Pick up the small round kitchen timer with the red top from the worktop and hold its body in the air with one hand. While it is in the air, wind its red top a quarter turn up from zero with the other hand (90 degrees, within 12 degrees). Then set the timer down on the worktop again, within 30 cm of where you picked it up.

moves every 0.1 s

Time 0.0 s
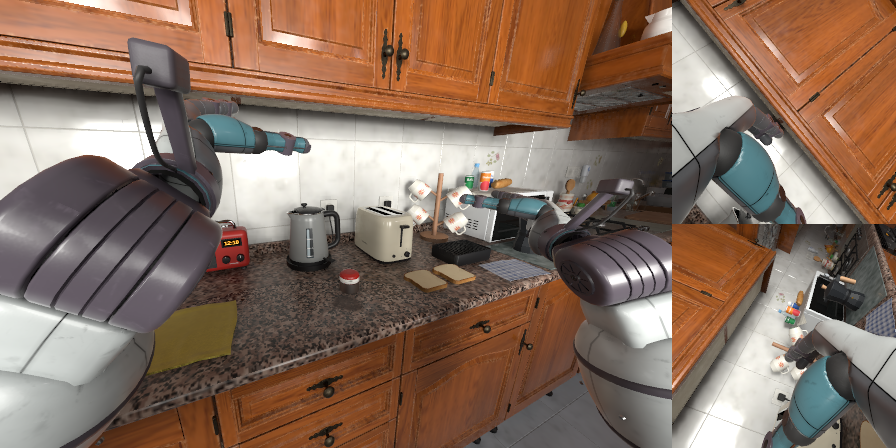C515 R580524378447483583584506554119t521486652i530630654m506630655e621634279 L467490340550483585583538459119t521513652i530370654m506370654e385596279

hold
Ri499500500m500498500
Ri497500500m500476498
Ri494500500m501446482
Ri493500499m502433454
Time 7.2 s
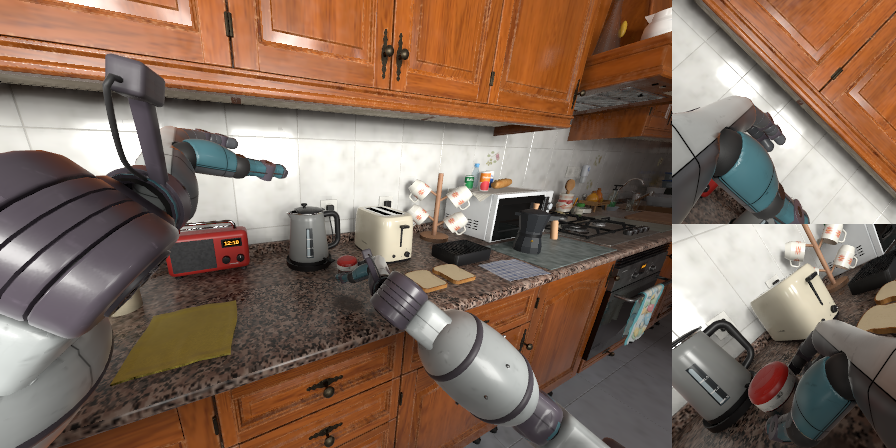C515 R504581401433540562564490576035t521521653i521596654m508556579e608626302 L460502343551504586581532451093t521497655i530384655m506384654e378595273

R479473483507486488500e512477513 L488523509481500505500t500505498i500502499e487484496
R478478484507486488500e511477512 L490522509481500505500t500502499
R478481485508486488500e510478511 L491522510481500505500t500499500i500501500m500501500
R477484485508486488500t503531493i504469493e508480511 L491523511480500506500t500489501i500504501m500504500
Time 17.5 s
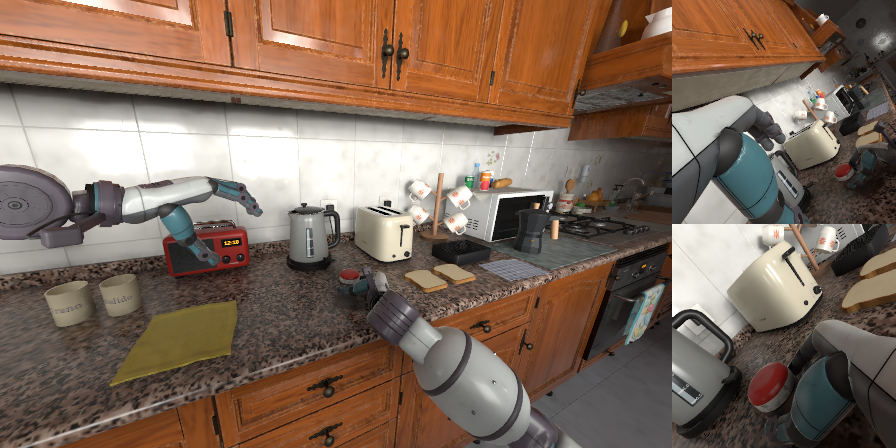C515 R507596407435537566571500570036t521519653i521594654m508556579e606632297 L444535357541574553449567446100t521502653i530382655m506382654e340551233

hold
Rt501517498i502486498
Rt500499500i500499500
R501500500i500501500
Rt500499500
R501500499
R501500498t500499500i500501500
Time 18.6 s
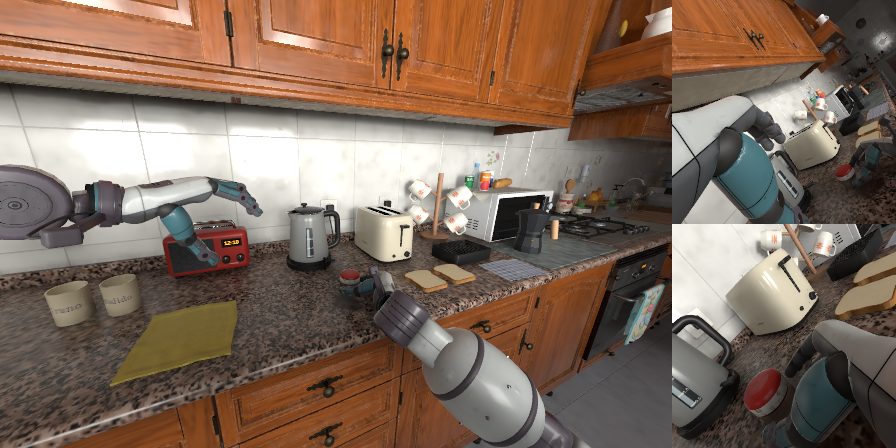C515 R510594403435537566571500570047t521512653i521603655m508555582e611631295 L444535357541574553449567446100t521502653i530382655m506382654e340551232

R522474478495500495500t500491500i500510500m500500507e524476505
R521472479493500493500t500490500i500510500m500499506e520471512
R518469482492500492500t500489500i500511500m500499505
R514472485492500492500t500491500i500509500
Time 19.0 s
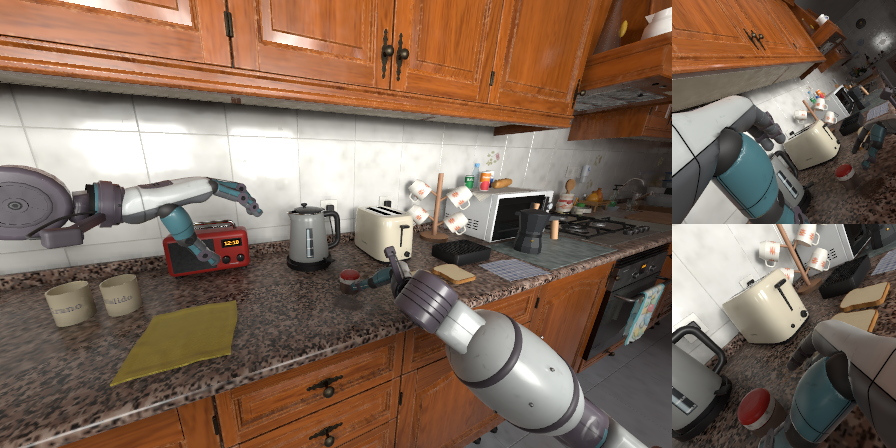C515 R520583394438547563571500570068t521498654i521619655m508555591e619621298 L444535357541574553449567446100t521502653i530382655m506382654e340551233

R511475489493499493500
R509480492495499495500i500501500
R505488495
hold
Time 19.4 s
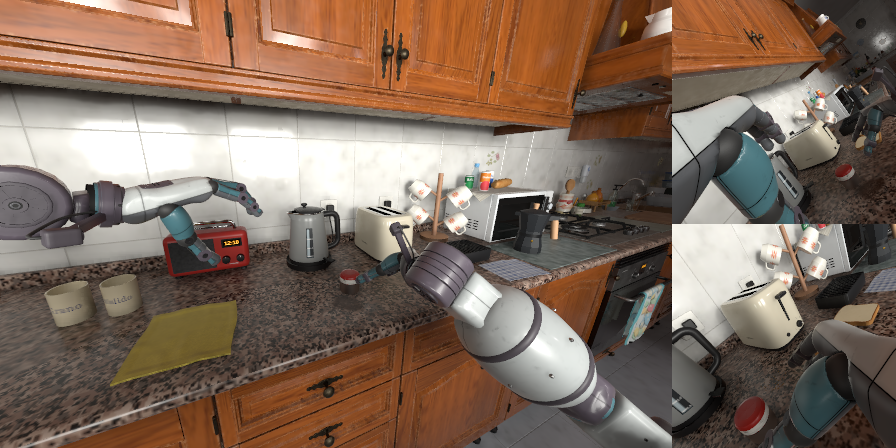C515 R523575390441556559571500571076t521493653i521623655m508555592e620614303 L444535357541574553449567446100t521502653i530382655m506382654e340551233

hold
hold
hold
hold
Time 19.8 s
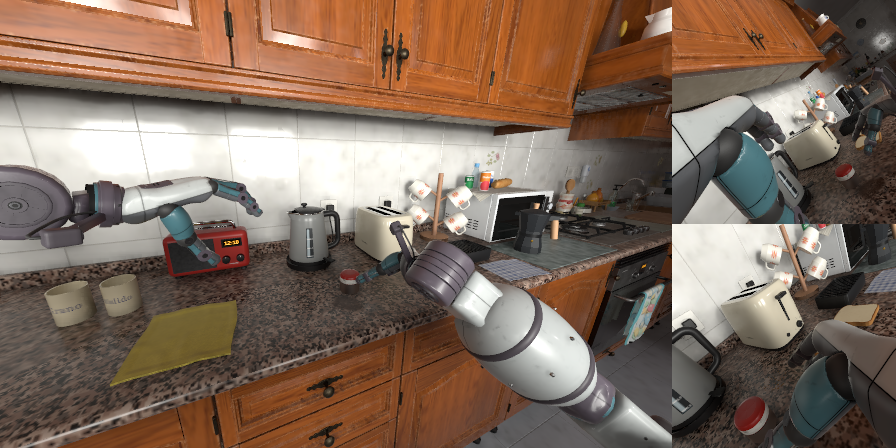C515 R523575390441556559571500571076t521493653i521623655m508555592e620614303 L444535357541574553449567446100t521502653i530382655m506382654e340551233

hold
hold
hold
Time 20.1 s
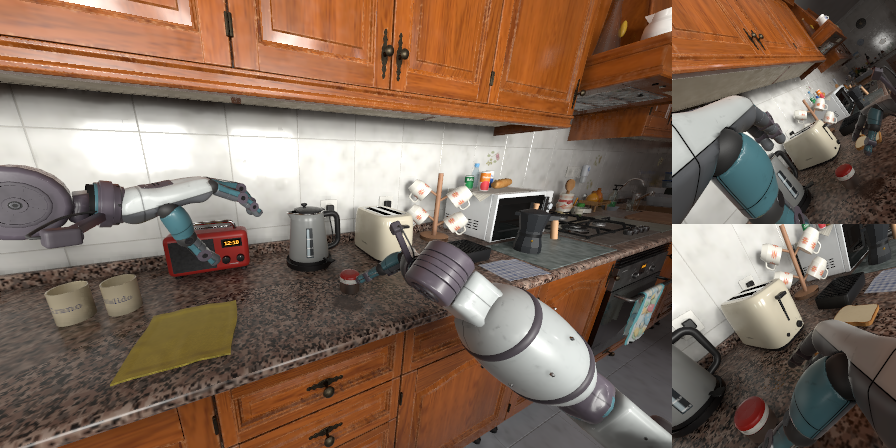C515 R523575390441556559571500571076t521493653i521623655m508555592e620614303 L444535357541574553449567446100t521502653i530382655m506382654e340551233

hold
hold
hold
hold
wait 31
done
